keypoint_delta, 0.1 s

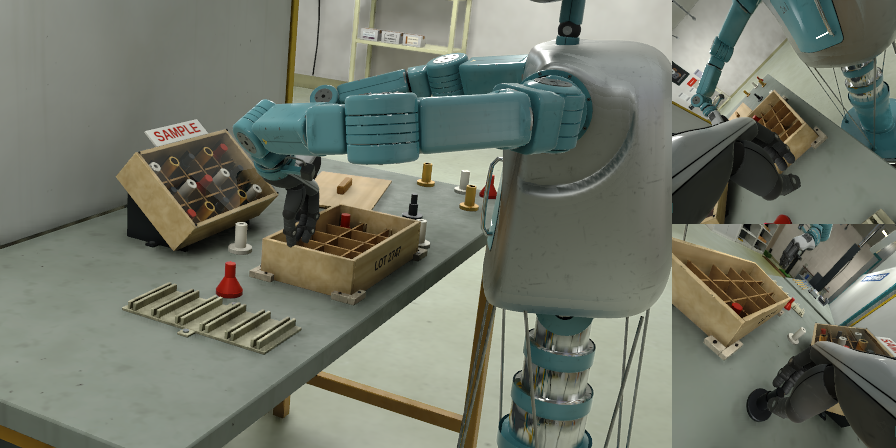R -29 571 1968, -2 100 -4, -47 -5 -88, 14, tips 15 32 125, 24 62 126, 7 62 125. L -26 495 1477, 0 100 0, -47 0 -88, 15, tips 15 -31 125, 23 -62 125, 7 -62 125. Base. Camera 628, 2 30 95, 100 -8 0

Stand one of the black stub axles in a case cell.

R500500500496499492504500508t500505500i500494500m500495500 L500500500498500496502500504t500500500i500500499m500500500
